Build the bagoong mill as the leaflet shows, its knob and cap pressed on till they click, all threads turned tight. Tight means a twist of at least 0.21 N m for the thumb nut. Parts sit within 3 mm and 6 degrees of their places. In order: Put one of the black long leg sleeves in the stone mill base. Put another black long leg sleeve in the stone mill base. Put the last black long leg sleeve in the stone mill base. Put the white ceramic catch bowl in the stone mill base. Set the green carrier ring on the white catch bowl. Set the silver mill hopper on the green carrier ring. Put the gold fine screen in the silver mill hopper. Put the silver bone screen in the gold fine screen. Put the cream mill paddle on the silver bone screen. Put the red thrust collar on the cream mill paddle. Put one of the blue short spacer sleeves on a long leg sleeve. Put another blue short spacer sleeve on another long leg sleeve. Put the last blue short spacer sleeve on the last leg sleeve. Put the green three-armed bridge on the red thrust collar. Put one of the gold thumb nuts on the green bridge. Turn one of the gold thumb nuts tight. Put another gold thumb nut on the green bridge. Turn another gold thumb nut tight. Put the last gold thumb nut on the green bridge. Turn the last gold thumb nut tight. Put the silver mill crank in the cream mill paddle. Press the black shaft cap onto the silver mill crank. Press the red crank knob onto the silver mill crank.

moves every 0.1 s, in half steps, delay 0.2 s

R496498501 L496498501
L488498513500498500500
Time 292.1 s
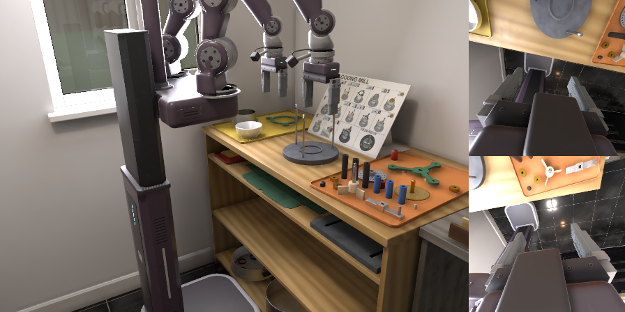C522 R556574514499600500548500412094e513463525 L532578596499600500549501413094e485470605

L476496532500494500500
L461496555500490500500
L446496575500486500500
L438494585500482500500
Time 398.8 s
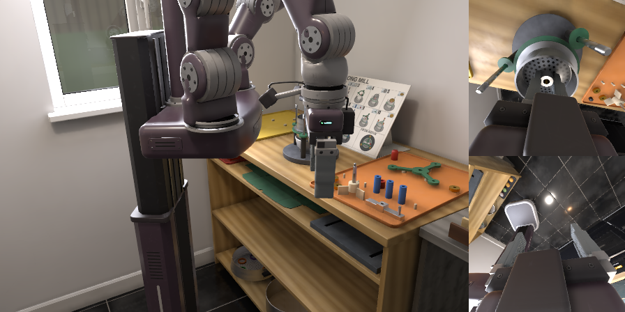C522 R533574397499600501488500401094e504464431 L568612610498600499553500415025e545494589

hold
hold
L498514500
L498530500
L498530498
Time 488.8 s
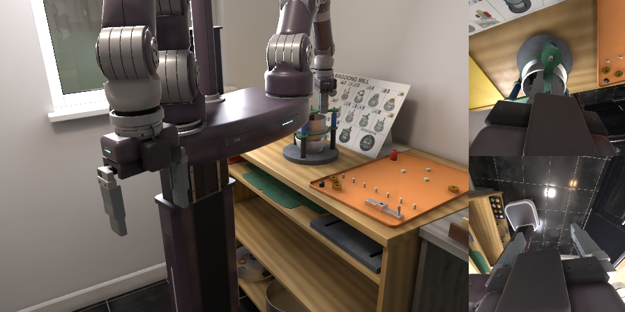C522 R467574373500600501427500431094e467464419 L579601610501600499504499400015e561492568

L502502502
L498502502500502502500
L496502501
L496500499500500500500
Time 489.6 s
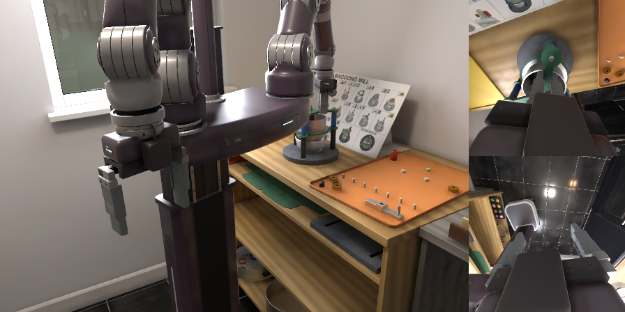C522 R467574374500600501427500431094e467464419 L579601610500600500504500400015e561492568

L503500495
hold
L500502498500500498500
L498502498
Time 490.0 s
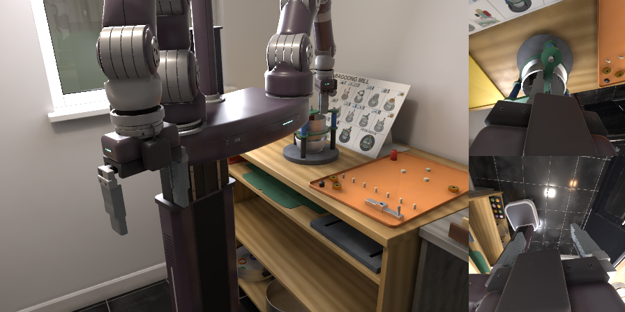C522 R467574374500600501427500431094e467464419 L579602610500600500504500400015e561492568

hold
hold
L498502498500502500500
L496500501
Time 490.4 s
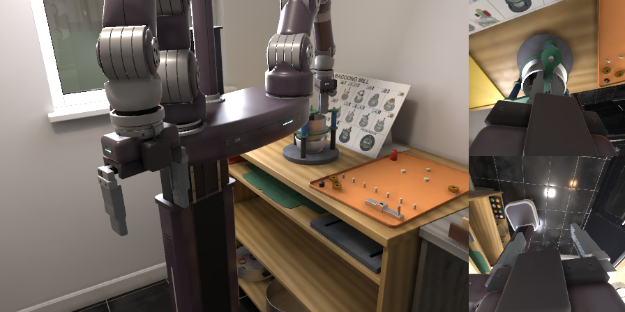C522 R467574373500600501427500431094e467464419 L579602610500600500504500400015e561492568

L495500497
L494500493500498500500
L498500492
L502500491
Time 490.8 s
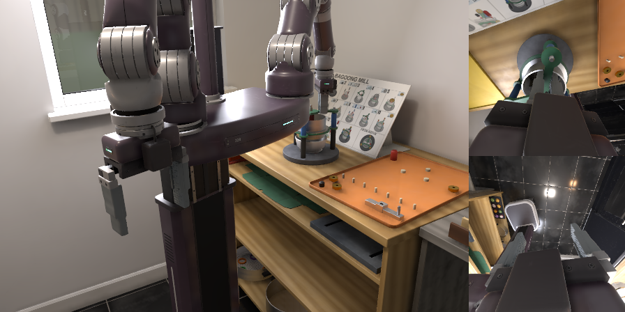C522 R468574374500600501427500431094e467464419 L579602610500600500504500400015e561492568

L505500493
L505498497500500498500
L504498501500502498500
L501500504
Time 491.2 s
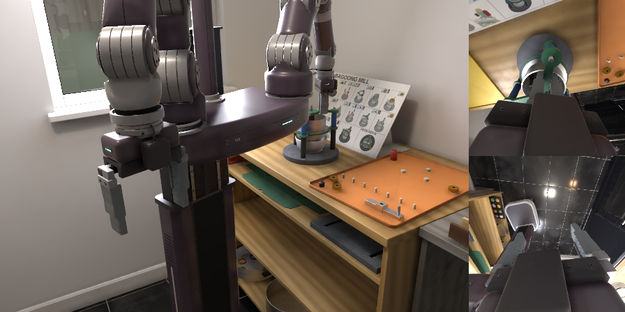C522 R467574374500600501427500431094e467464419 L579602610499600500504500400015e562492568

L497500503500502500500
L494500499
L497502497
L499502496500500500500
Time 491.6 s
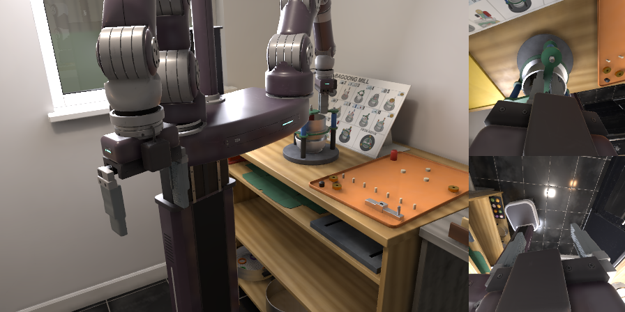C522 R467574373500600501427500431094e467464419 L579601611500600499504499400015e561493569

L499502496
hold
hold
L500490498
L500476498
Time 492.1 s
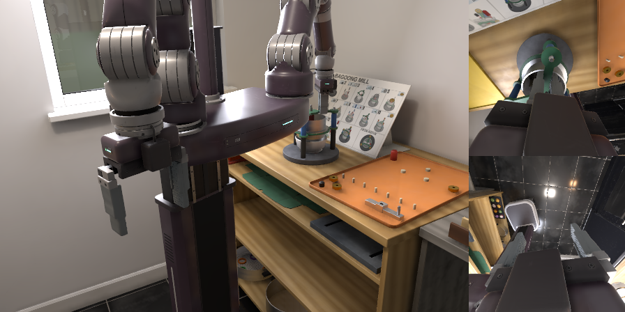C522 R467574373500600501427500431094e467464419 L579602610499600499504499400015e561493569

L500466498
L499464496
L499464496
L500466498500500500500
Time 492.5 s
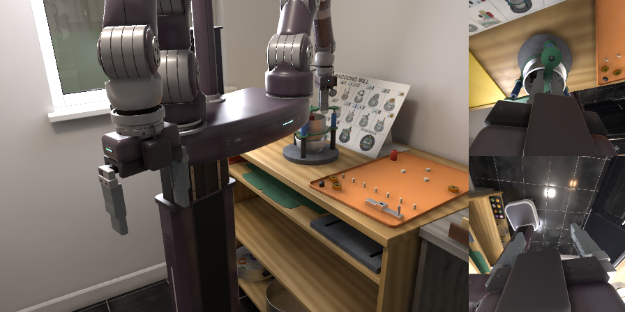C522 R467574374500600501427500431094e467464419 L579596610500600499504499400015e560489566

L500472500
L500480498
L500488498
hold
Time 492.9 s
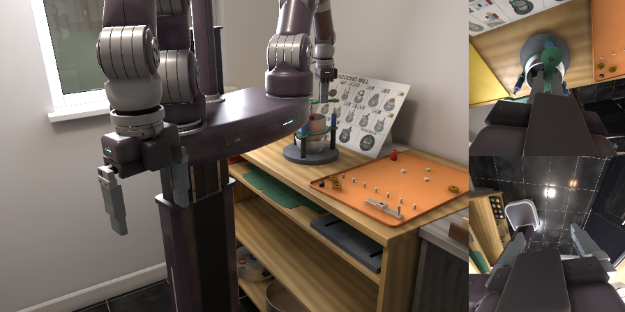C522 R467574373500600501427500431094e467464419 L579590610500600499504499400015e559485564

hold
L500498498502500500500
hold
hold
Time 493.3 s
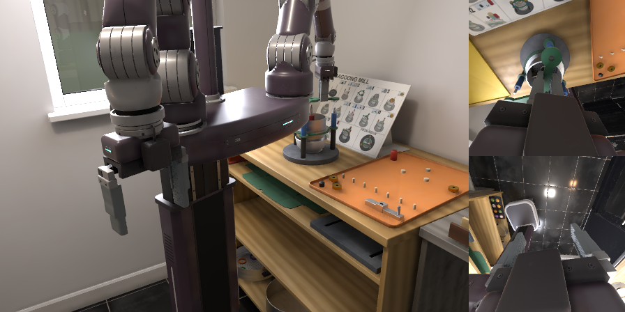C522 R467574374500600501427500431094e467464419 L579590610500600500504500400015e559485564

hold
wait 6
L500510498
L500522498
L500524498
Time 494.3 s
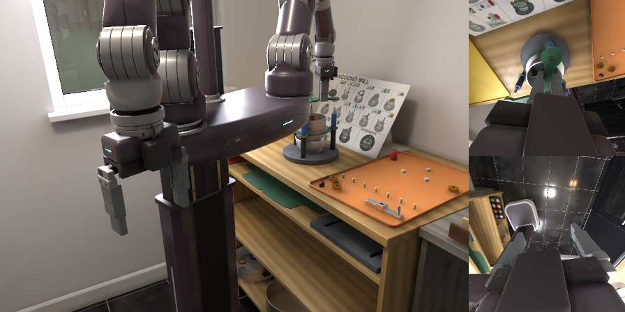C522 R467574373500600501427500431094e467464419 L579590610500600500504500400015e559486564

L500520498
L500514498
L500510498
hold
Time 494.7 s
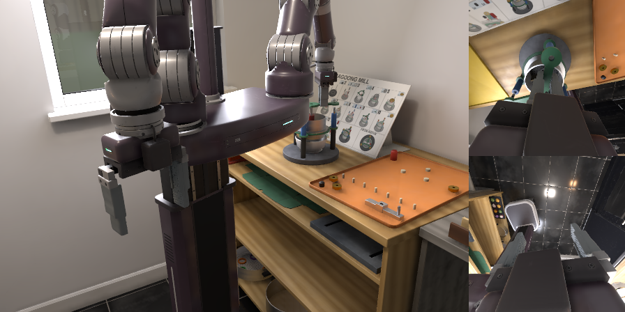C522 R467574374500600501427500431094e467464419 L579595610500600500504500400015e560488566

hold
hold
hold
L500502498
L500504498
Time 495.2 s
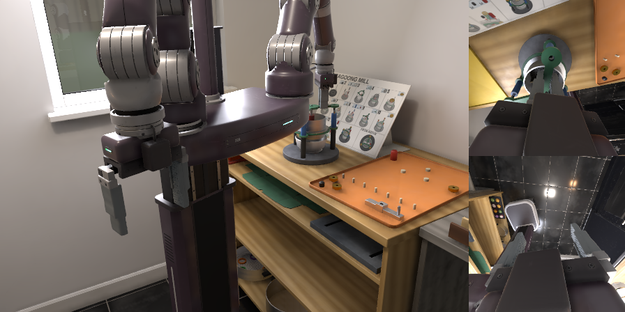C522 R467574373500600501427500431094e467464419 L579597610500600500504500400015e560489566

L498504498
L498504498
L500502498
hold
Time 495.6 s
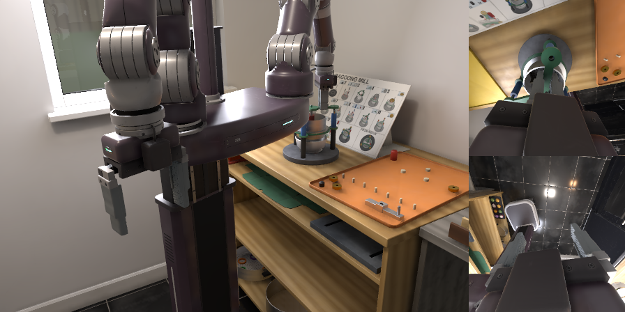C522 R467574374500600501427500431094e467464419 L579598610500600500504500400015e560490567

hold
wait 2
L500506498
L500516498
L500516498
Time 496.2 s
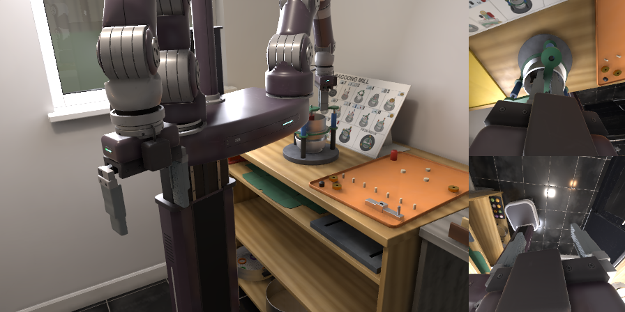C522 R467574373500600501427500431094e467464419 L579599610500600500504500400015e561491567

L500512498
hold
hold
hold
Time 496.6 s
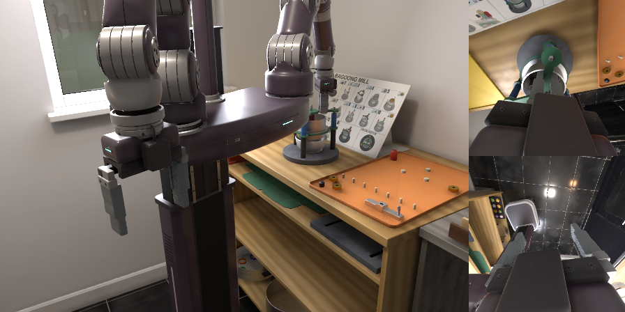C522 R467574373500600501427500431094e467464419 L579601610501600500504500400015e561492568

L497504497500498502500
L497504495
L499502494
L503502495
L503502497
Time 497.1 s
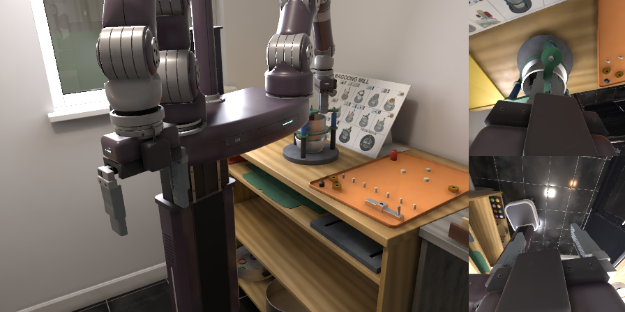C522 R467574373500600501427500431094e467464419 L579601610501600500504500400015e561492568

L502502500500502500500
L500498502
L497496503500502500500
L494496499
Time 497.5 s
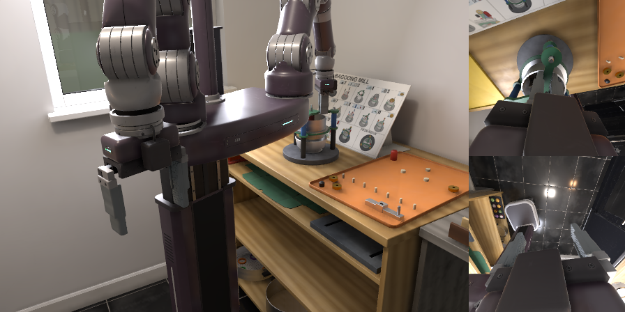C522 R467574374500600501427500431094e467464419 L579602610500600500504500400015e561493569

L493498497500500502500
L495498495500498502500
L496498493
L499498494
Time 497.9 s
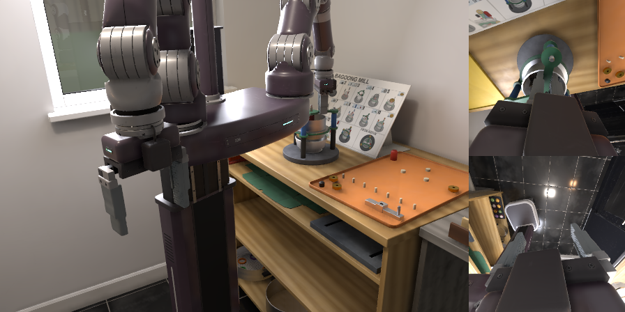C522 R468574373500600501427500431094e467464419 L579602610500600500504500400015e561492568

L499500496
L500500498500500500500
hold
hold
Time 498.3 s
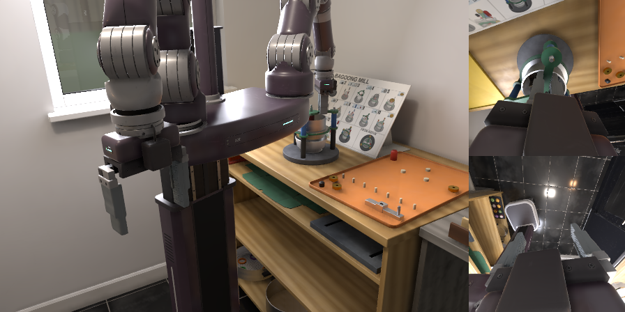C522 R467574374500600501427500431094e467464419 L579602610500600500504500400015e561493568

L500502498
L500506498
hold
hold
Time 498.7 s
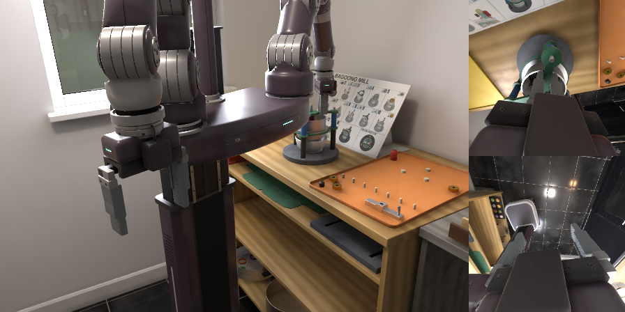C522 R467574373500600501427500431094e467464419 L579603610500600500504500400015e561493569

hold
hold
L500500498500500500512
hold
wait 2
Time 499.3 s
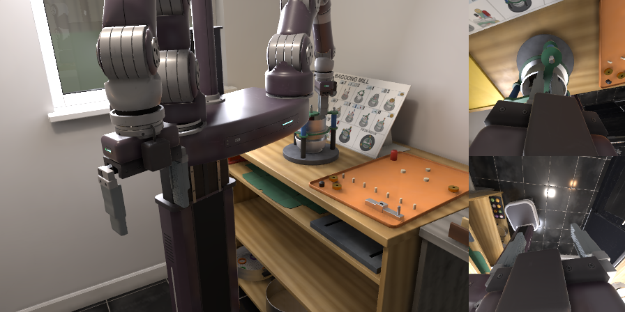C522 R467574373500600501427500431094e467464419 L579603610500600500504500400027e561493569

hold
hold
L500476498
L501452496500498500500
L511432485500490500500
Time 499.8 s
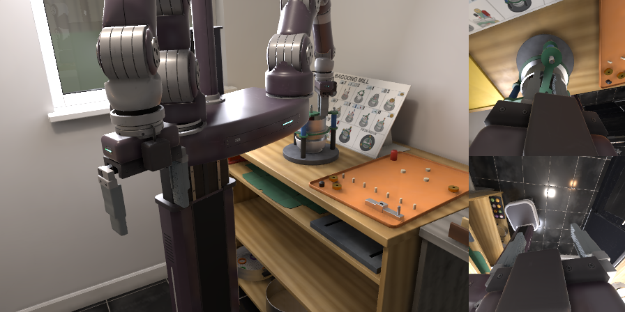C522 R467574374500600501427500431094e467464419 L579600610500600501504501400027e561492568

L524430470500480500517
L545462450500466500500
L561504432498452500500
L568528424498448500500
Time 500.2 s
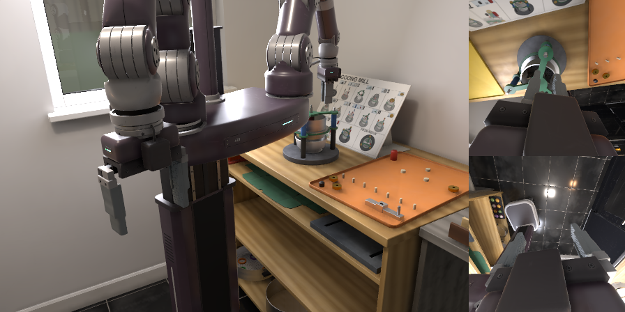C522 R467574373500600501427500431094e467464419 L584590604500600501520501402027e562483560

L570534426498446500500
L568536426500446498500
L568538424500446498500
L566536425498448498500
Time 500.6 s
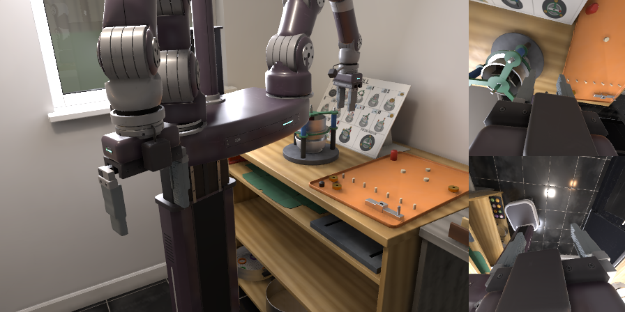C522 R467574373500600501427500431094e467464419 L601598586499600501561501421044e572485554

L565538423498446498500
L566538425500446498500
L568536426500448498500
L568536424500448498500
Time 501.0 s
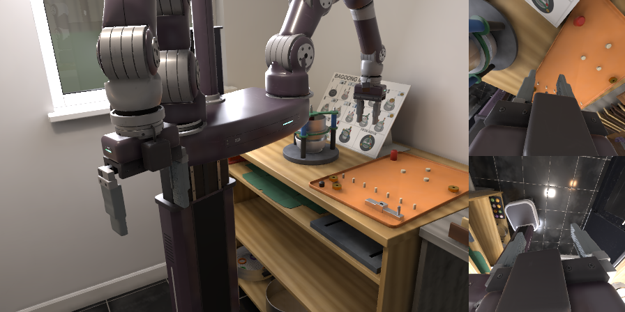C522 R467574373500600501427500431094e467464419 L616606570499600501588501452044e584491547

L568538424499446496500
L566538427499446496500
L566536427498446498500
L566536425498446498500
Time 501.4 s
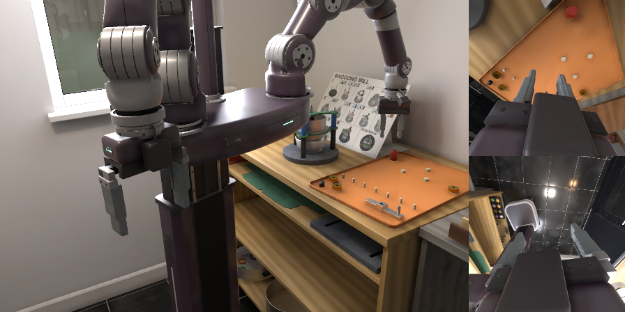C522 R467574373500600501427500431094e467464419 L631614554499600501600501491044e595499538

L566536425500446498500
L566536427500446498500
L566538427500448498500
L564536427500448498500
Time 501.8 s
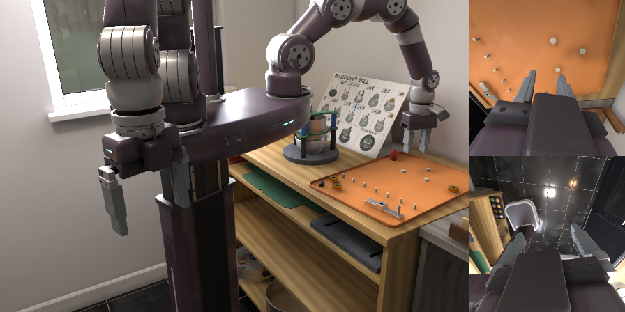C522 R468574373500600501427500431094e467464419 L644621540499600500596501527044e604509528

L561534430500450498500
L553530440500456498500
L543524452499464496500
L529516465497476497500
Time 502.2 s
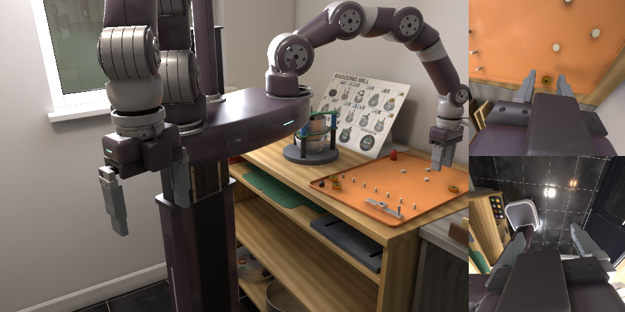C522 R468574373500600501427500431094e467464419 L658629525498600501580501560044e611522519

L516510480498486498500
L506504491500492498500
hold
hold
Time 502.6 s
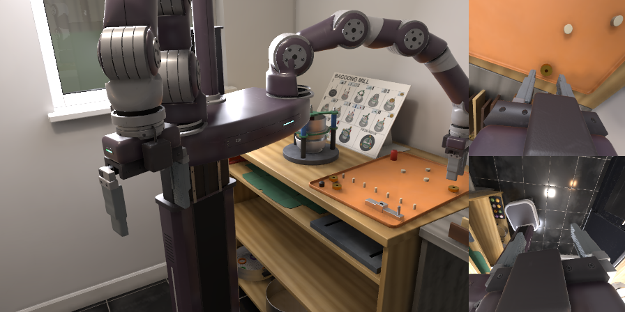C522 R468574373500600501427500431094e467464419 L663632520499600500571501570044e612527516

hold
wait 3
L497496503
hold
hold
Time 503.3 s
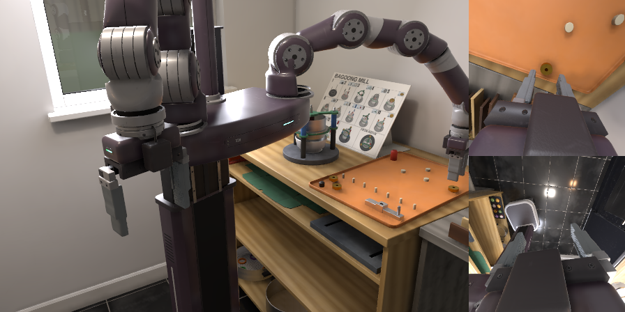C522 R468574373500600501427500431094e467464419 L663632519500600500571500570044e612527516

hold
L495514503
L491532504
L493540504
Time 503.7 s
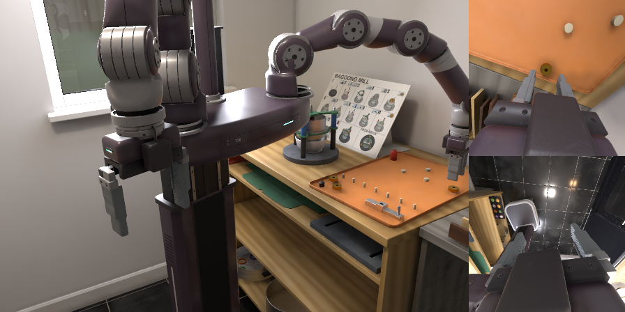C522 R468574373500600501427500431094e467464419 L662634520500600500571500570044e612528516

L497538503
L496530501
L498518500
L498508500
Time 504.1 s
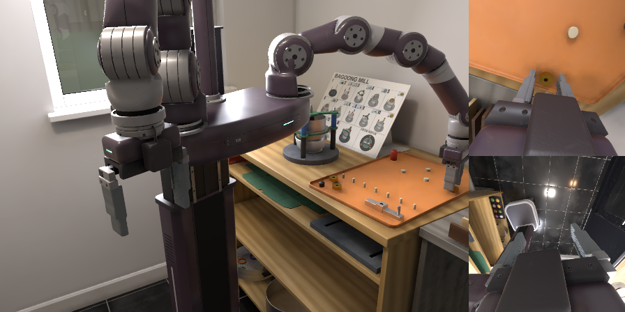C522 R468574373500600501427500431094e467464419 L661642520500600500571501570044e613535516

hold
hold
L498496500500500500460
L498496500500500500460
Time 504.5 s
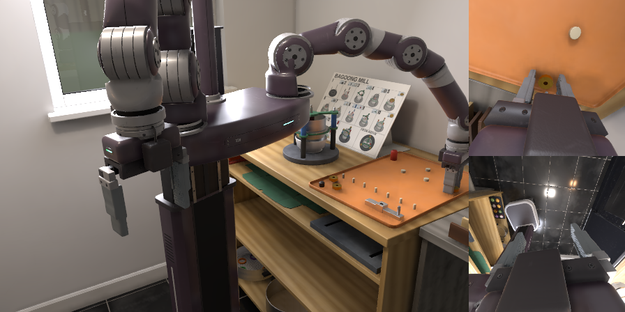C522 R468574373500600501427500431094e467464419 L661643520500600500571500570044e613537516

L498498500500500500471
hold
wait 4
L494476501500498500500
L487454507500494500500
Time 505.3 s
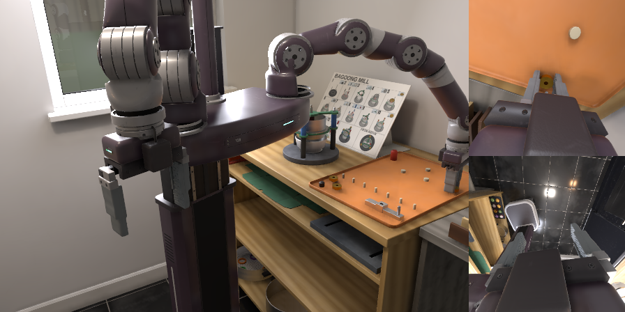C522 R468574373500600501427500431094e467464419 L661643520499600500571501570029e613537516

L460450523500484500500
L431454541500472500500
L417456550498464502500
L411458552498460502500
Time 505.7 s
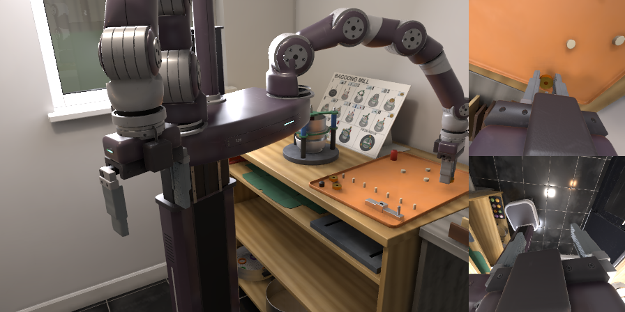C522 R468574373500600501427500431094e467464419 L654634525501600500562500578029e610522520

L411462552500462502500
L411462554500462502500
L411460554500460502500
L411460554500460502500
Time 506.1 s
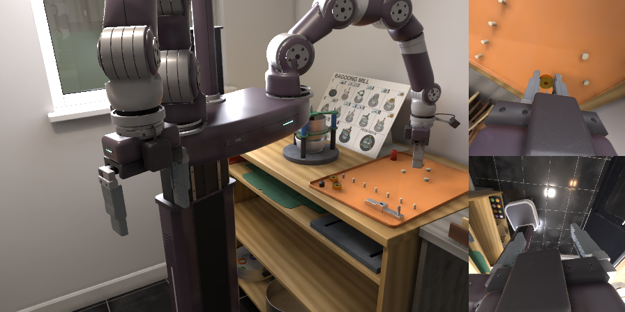C522 R468574373500600501427500431094e467464419 L634625537501600499536501593029e602507528

L411462554500462502500
L411462554501462504500
L411462554503462503500
L409462554502460502500
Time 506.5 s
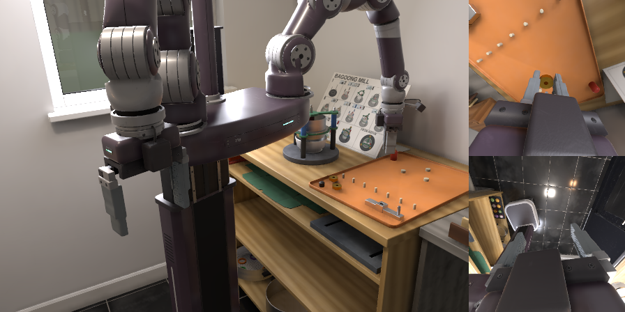C522 R467574373500600501427500431094e467464419 L615617549500600499507501600029e591496537

L411460554500460502500
L411460554500462502500
L409462554500462502500
L411462554500460502500
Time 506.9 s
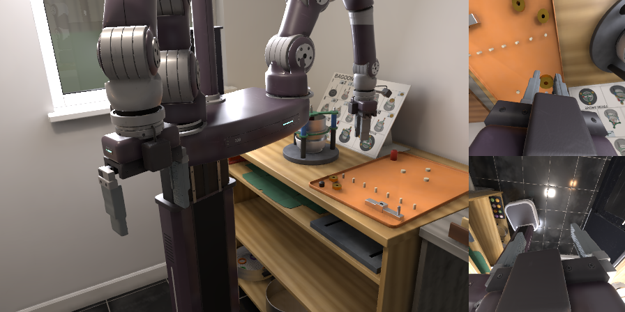C522 R467574373500600501427500431094e467464419 L596608560501600500478501597029e577486545

L411462554500460502500
L411462552501462504500
L413462551501462504500
L415464551500462502500
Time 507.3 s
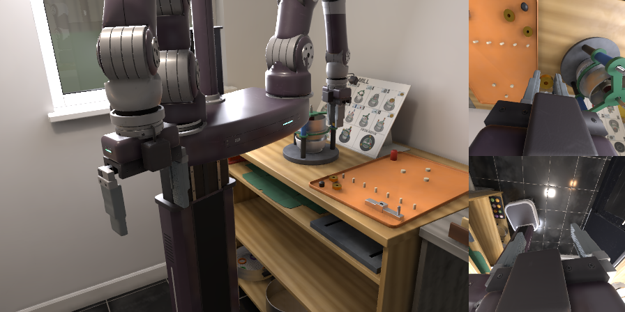C522 R467574373500600501427500431094e467464419 L577600572501600500450501587029e562479549

L426468546502468502500
L440474537500474502500
L460480525500482502500
L475488516500490502500
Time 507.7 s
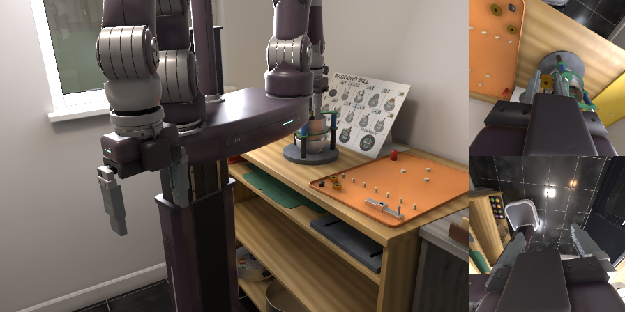C522 R467574373500600501427500431094e467464419 L560593582501600500429501570029e550475551

L487494507500494502500
hold
hold
hold
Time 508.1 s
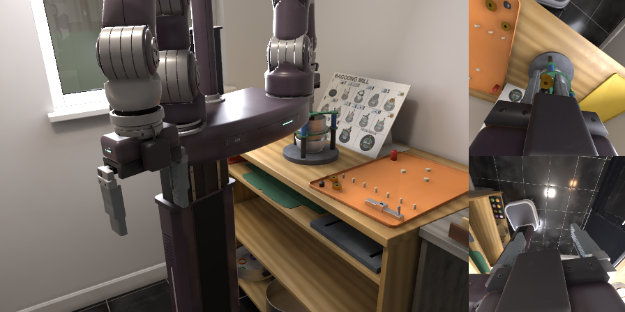C522 R467574373500600501427500431094e467464419 L557592584500600500426500568029e548474551

hold
L502500500
L504500499
hold
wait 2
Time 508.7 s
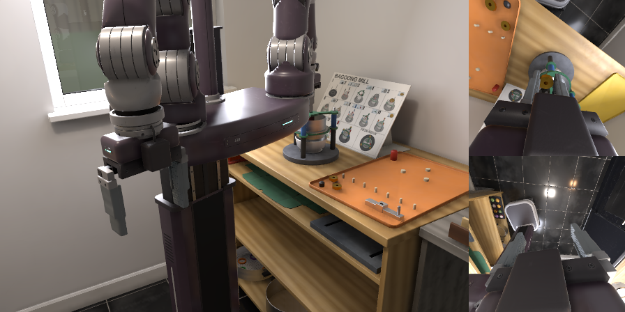C522 R467574373500600501427500431094e467464419 L558592584500600500426500568029e548474551

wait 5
L497504513
L493510526502500500500
L495512526
L497512517502500498500
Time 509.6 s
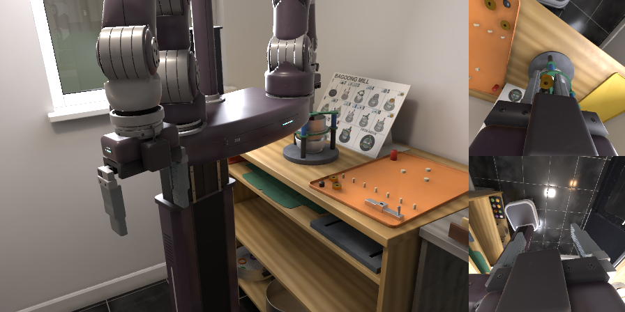C522 R467574373500600501427500431094e467464419 L557593586500600500426500568029e548476554

L497512507
L498512500
L500512498
L500516498
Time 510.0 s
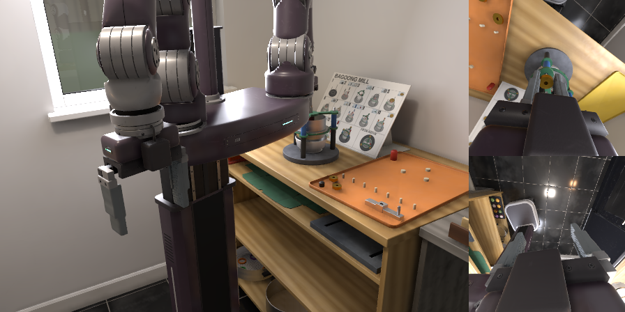C522 R467574373500600501427500431094e467464419 L557596589501600501427500568029e548478556

L500514498
L500510498
L500506498
hold
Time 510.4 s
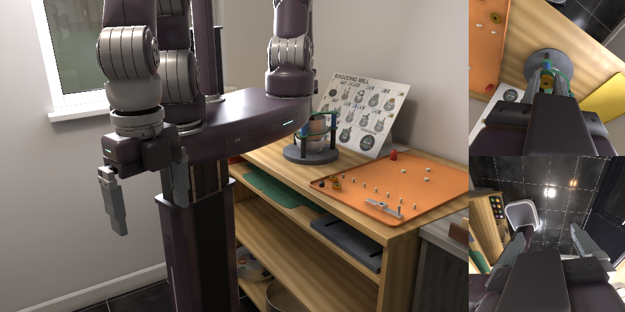C522 R467574373500600501427500431094e467464419 L557599589501600501427500568028e548480558

hold
hold
L498506500500544502500
L497506503500588502500
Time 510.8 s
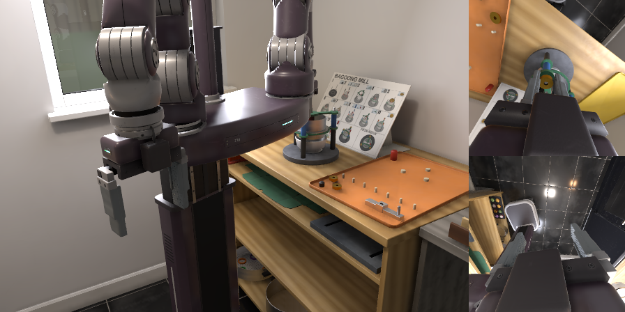C522 R467574373500600501427501431094e467464419 L557599589501600501430500571028e548480558

L497504503501602504500
L497504505503604503500
L499504504502604502500
L499504504500604502500
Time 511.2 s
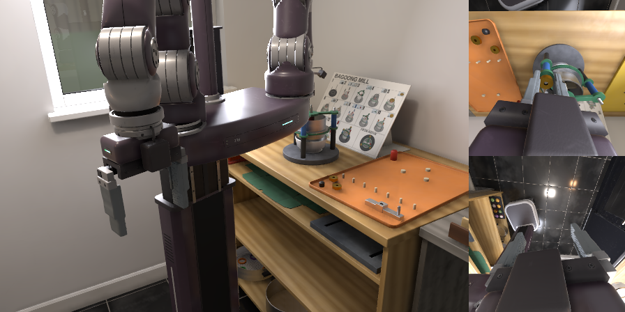C522 R467574373500600501427500431094e467464419 L556599590501600501490499599028e548480558

L501504504503604503500
L502504502503604503500
L502504502500604502500
L504502501500604502500
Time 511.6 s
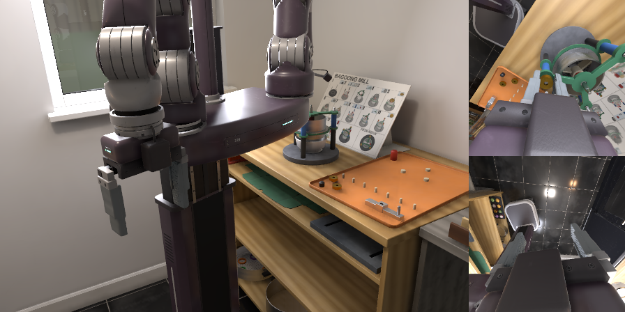C522 R467574373500600501427500431094e467464419 L557599591501600502563498578028e548481559

L504502499500604502500
L504502499500604502500
L503502497500604502500
L503502497501604504500
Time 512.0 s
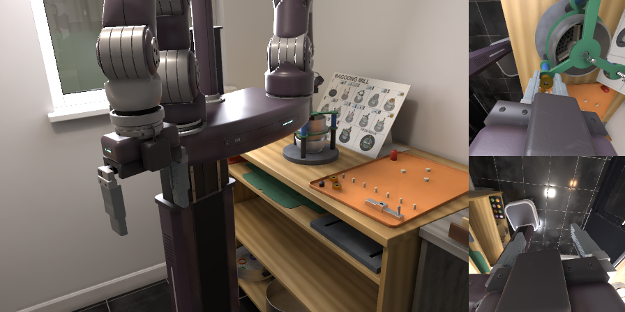C522 R467574373500600501427500431094e467464419 L558599592501600501600499510028e549481559

L503502495501604504500
L503502493500606502500
L503502493500604502500
L501500494502602502500
